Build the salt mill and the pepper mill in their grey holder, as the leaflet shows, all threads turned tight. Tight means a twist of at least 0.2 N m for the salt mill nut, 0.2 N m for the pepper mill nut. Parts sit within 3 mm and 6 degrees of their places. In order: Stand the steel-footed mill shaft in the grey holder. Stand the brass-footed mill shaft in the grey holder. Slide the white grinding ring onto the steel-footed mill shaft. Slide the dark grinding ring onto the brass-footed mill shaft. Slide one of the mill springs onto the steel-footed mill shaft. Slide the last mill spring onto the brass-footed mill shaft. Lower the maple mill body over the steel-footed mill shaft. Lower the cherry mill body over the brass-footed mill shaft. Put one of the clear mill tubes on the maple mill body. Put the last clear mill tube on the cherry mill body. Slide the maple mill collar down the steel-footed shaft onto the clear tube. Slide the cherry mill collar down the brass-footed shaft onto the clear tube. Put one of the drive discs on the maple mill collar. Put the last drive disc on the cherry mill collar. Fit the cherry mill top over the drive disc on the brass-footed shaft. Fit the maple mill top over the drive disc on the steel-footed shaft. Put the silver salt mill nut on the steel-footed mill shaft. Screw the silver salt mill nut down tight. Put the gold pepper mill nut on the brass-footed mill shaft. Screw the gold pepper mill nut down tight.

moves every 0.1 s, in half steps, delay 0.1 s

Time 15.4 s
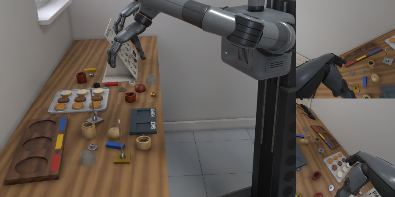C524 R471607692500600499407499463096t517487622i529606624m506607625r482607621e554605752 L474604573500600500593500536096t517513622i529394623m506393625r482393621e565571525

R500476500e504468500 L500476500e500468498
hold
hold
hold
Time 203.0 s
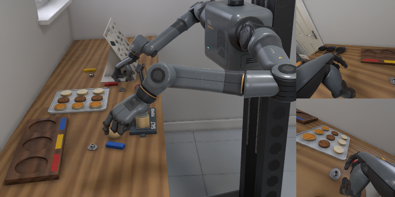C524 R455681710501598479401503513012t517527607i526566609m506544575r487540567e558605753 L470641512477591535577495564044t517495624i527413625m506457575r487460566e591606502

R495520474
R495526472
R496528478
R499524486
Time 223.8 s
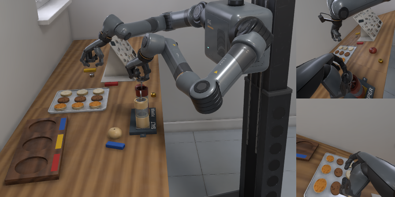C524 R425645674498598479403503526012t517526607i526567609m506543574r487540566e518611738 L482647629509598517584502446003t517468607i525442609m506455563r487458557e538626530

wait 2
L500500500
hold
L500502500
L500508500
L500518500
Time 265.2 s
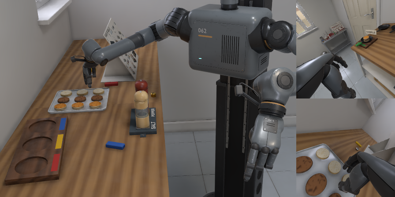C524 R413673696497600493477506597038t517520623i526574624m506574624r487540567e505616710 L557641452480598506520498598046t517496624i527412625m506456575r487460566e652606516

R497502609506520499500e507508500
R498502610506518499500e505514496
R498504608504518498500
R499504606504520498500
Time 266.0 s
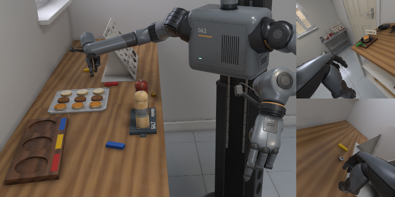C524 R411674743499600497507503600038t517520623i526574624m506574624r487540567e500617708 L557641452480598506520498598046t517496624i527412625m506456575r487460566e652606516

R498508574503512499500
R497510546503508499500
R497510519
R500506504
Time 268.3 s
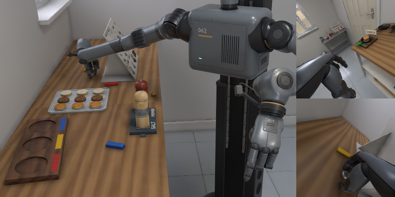C524 R405685760500600500515500599037t517520623i526574624m506574624r487540567e484620698 L557641452480598506520498598046t517496624i527412625m506456575r487460566e652606516

Rt500511500i499489500m500489500
Rt500504500i500499500m500499500r500500499
Rt501507498i500498499m500498499r500500497
Rt501512496i500496498m500496497
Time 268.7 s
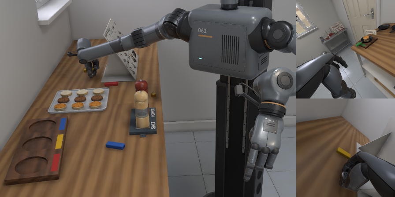C524 R405685760500600500515500599022t517528624i525566625m506566625r487540567e484620698 L557641452480598506520498598046t517496624i527412625m506456575r487460566e652606516

Rt501510497m500495498r500500497
Rt501510497i499493498m500494498r500500497
Rt501509498r500500497
Rr500500497
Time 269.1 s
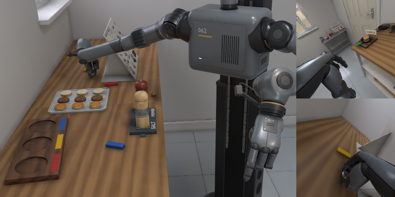C524 R405685760500600500515500599019t517530623i525566624m506565624r487540562e484620698 L557641452480598506520498598046t517496624i527412625m506456575r487460566e652606516

Rr500500497
R500498500e499492502 L500498500
R500488500t501510497r500501497e499484502 L500488500e500490500
R500476500e499474502 L500476500e500478500
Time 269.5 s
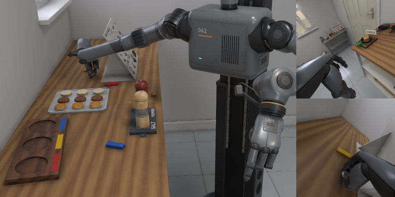C524 R405685760500600500515500599019t517530623i525565624m506564624r487541559e484618698 L557640452480598506520498598046t517496624i527412625m506456575r487460566e652605516

R500464500e500464500 L500466500e500464500
R500454500i500495499r500501499e501456503 L500456500e500456500
R502446501e504452505 L502446501e500454500
R502448501e502454504 L503448499e500454500
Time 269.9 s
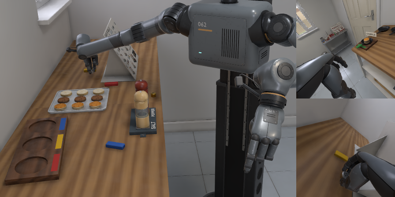C524 R405676760500600500515500599019t517530623i525565624m506564624r487542557e484609699 L557632452480598506520498598046t517496624i527412625m506456575r487460566e652596516

R500454500e500458500 L500456500e500456500
R500458500e500458500 L500460500e500458500
R500458500e500458500 L500460500e500460500
R500458500e500458500 L500458500e500458500
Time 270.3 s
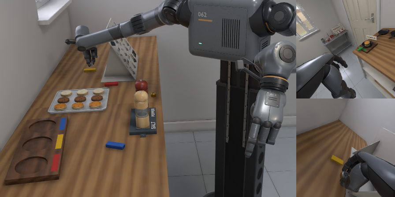C524 R405666760500600500515500599019t517530623i525565624m506564624r486542557e484600699 L557622452480598506520499598046t517496624i527412625m506456575r487460566e652587516

R500458500e500458500 L500458500e500458500
R500460500e500460500 L500462500e500460500
R500460500e500462500 L500462500e500462500
R501462498e500462500 L501462498e500462500
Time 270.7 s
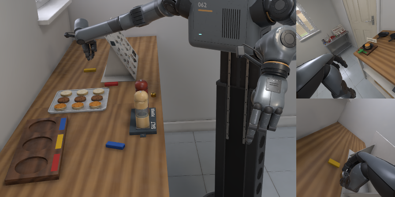C524 R405657760500600500515500599019t517530623i525565624m506564624r486542557e484591699 L557613453480598506520499598046t517496624i527412625m506456575r487460566e652578516

R501460498e500460500 L500458500e500460500
R500458500e500458500 L500460500e500460500
R500460500e498460499 L500462500e500460500
R500460500e500460500 L501462498e500460500
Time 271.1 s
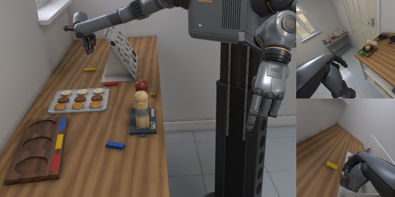C524 R405649760500600500515500599019t517530623i525565624m506564624r486542557e484583699 L557604453480598506520498598046t517496624i527412625m506456575r487460566e652569516

R500464500e498462499 L500464500e500462500
R500472500e496466495 L500472500e501466503
R500484500e496478495 L500486500e501478503
hold
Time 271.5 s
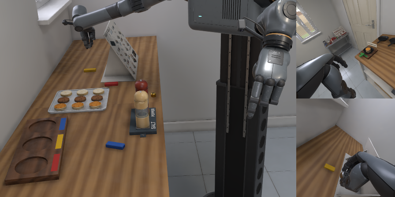C524 R405642760500600500515500599019t517530623i525565624m506564624r486542557e484576698 L556597452480598506520499598046t517496624i527412625m506456575r487460566e652562516

hold
hold
hold
hold
R503498481500494500500
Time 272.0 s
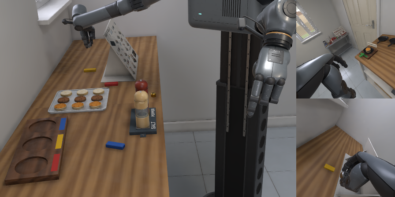C524 R405642760500600500515500599019t517530623i525565624m506564624r486542557e484576698 L556597452480598506520498598046t517496624i527412625m506456575r487460566e652562516

R504498457500486500500
R506496431500476500500
R509494408500468500500
R511494398499464502500 L503500499
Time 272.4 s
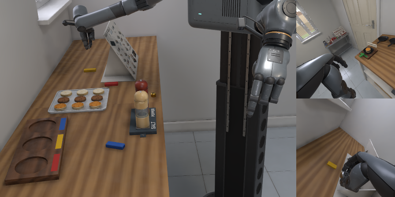C524 R405642748500600500502500600019t517530623i525565624m506564624r486542557e496576705 L556597453480598506520499598046t517496624i527412625m506456575r487460566e652562516

R508496394499462502500
R507498393500462500500e540496516
R505500392498462499500e530492512
R507500393498464499500e522494510
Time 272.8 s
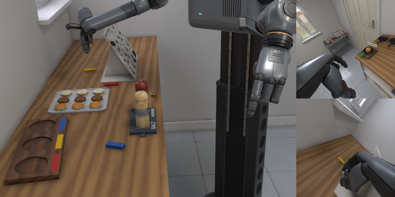C524 R408641725499600501474499597019t517530623i525565624m506564624r486542557e505575709 L557597452480598506520499598046t517496624i527412625m506456575r487460566e652562516

R508500391498462499500e517496506
R509500392498462499500e514510500
R508498391498462499500e514526492
R507498393498464499500e507520493
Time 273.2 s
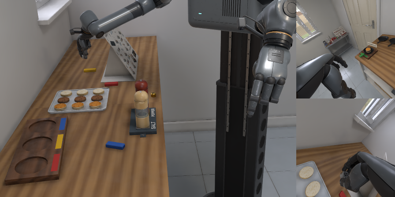C524 R410641702500600500448500585019t517530623i525565624m506564624r486542557e509578709 L557597452480598506520499598046t517496624i527412625m506456575r487460566e652562516

R506498394500464500500e497504498
R507500393500462500500e489498498
R507500393498462499500e485498498
R507498393497464501500e480498494
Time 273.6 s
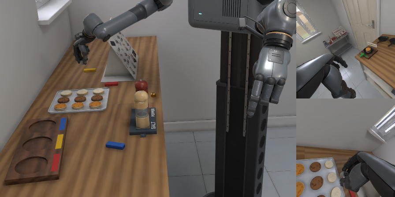C524 R411641678500600501426499568019t517530623i525565624m506564624r486542557e507578708 L557597452480598506520498598046t517496624i527412625m506456575r487460566e652562516

R508498391497464501500e474500493
R507498393500462500500e469500490
R507498393500462500500e464502486
R506498390498462499500e459502483
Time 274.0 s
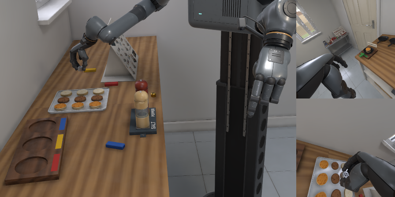C524 R413641655500600501411499545019t517530623i525565624m506564624r486542557e500578706 L557597452480598506520499598046t517496624i527412625m506456575r487460566e652562516

R507500393498464499500e456502479
R508498391498462499500
R509498392498462499500
R508498394500464500500
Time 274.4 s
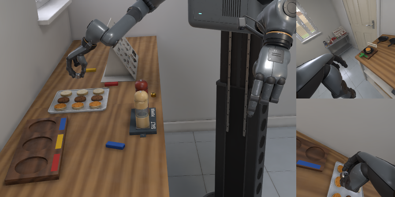C524 R415641631500600500402500518019t517530623i525565624m506564624r486542557e490579701 L557597452480598506520499598046t517496624i527412625m506456575r487460566e652562516

R508498394500464500500e449504465
R508498391498462499500e449504461
R508500391498462499500e451508454
R508498391497462501500e454512449
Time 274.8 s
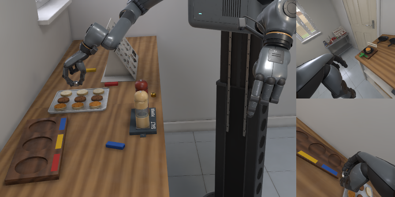C524 R417641608500600501400500490019t517530623i525565624m506564624r486542557e479581691 L557597452480598506520499598046t517496624i527412625m506456575r487460566e652562516

R509498392497464501500e458514447
R510498395498464499500
R509498404498466499500
R506498428498474499500
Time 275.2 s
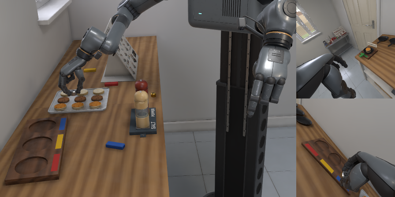C524 R419640585500600501407500464019t517530623i525565624m506564624r486542557e470584679 L557597452480598506520499598046t517496624i527412625m506456575r487460566e652562516

R503498454498484499500t500510498i500494499m500496499r500501500
R503498481
R502500497
hold
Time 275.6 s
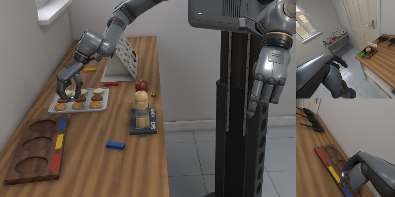C524 R420640577500600500411500454019t516530623i525565624m506565624r486543557e468585675 L557597452480598506520498598046t517496624i527412625m506456575r487460566e652562516

hold
B500500499
B499500493
B497500482
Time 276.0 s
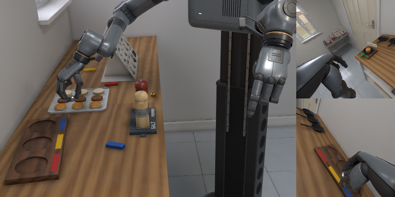C524 R419640577500600500411500455019t516530623i525565625m506565624r486543557e469585676 L556597452480598506520498598046t517496624i527412625m506456575r487460566e652562516

B494500468
L498496503 B491500455
R499498506 L497496505 B490501444
R499498506 L497498505 B488501436
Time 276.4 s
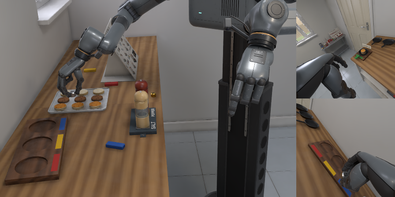C524 R418640595500600500407500464019t516530623i525565625m506565624r486543557e478585691 L541597457481598508530498595046t517496624i527412625m506456575r487460566e640562510

R500500504 B487501430
L500500500 B486501426
B486501422
B485501421
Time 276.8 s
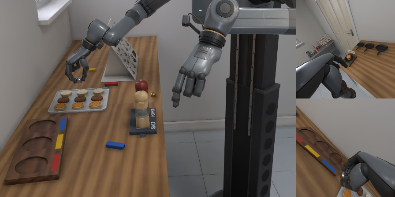C524 R419640634500600500401500484019t516530623i525565625m506565624r486543557e499585716 L510597473483598512549498587046t517496624i527412625m506456575r487460566e618563503

Rt502510497m500495498 B485501424
B486501429
B488501436
B490501444
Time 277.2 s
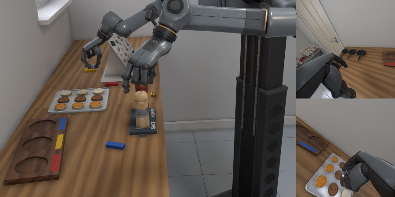C524 R430640674500600499400500507019t516530623i525565625m506565624r486543557e525585735 L483597497486598515568499574046t517496624i527412625m506456575r487460566e595563502

B492501455
L502502496 B493501466
R498500496 B495500479
R500498496 B498500491
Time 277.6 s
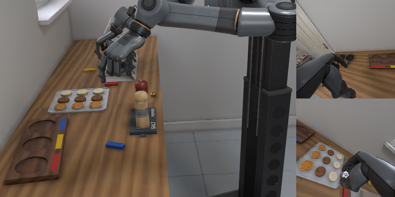C524 R440641695500600500402500519019t516530623i525565625m506565624r486543557e540585742 L470597512488598517576498564046t517496624i527412625m506456575r487460566e584562503

R500498496 L502500496
R498498496502500500500
hold
hold
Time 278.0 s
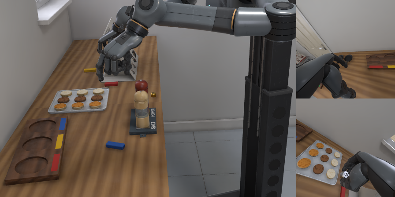C524 R440640696500600500402500520019t516530623i525565625m506565624r486543557e540585742 L470598513488598517577498564046t517496624i527412625m506456575r487460566e584562503

hold
R507498489500494500500
R511498473500486500500
R517496454500476500500
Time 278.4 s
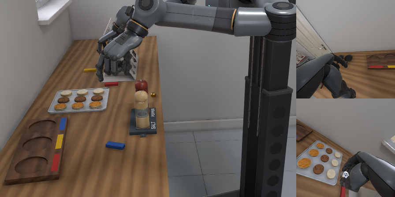C524 R441640694500600500401500517019t516530623i525565625m506565624r486543557e540585742 L470597513488598517577499564046t517496624i527412625m506456575r487460566e584562503

R523496437500468500500
R527496431500464500500
R527494431500464500500
R527494431498464500500
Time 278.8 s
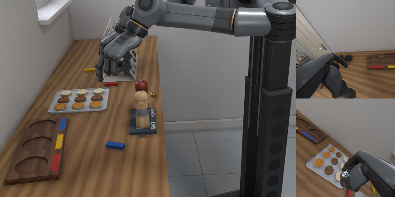C524 R446640681500600501400500493019t516530623i525565625m506565624r486543557e539585742 L470597513488598517577498564046t517496624i527412625m506456575r487460566e584562503

R527494431498464500500
R529496429500462500500
R529496429500462500500e477494494
R526494427498462498500t503510497
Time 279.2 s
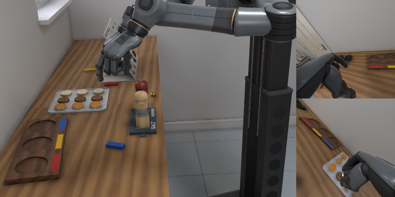C524 R452639666499600501406500466019t516530623i525565625m506565624r486543557e535584741 L470597513488598517577499564046t517496624i527412625m506456575r487460566e584562503

R527494429498464498500
R527494429500464500500
R527496429500464500500
R527496429498464500500
